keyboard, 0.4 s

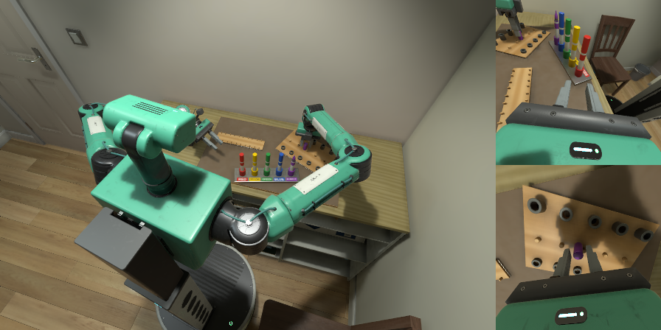R 275 989 861, 0 100 0, 96 0 -27, 30. L -150 909 794, 74 44 -51, -56 0 -83, 30. Base. Camera 1044, -1 80 60, 100 1 0

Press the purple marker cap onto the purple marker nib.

R> f3 x30
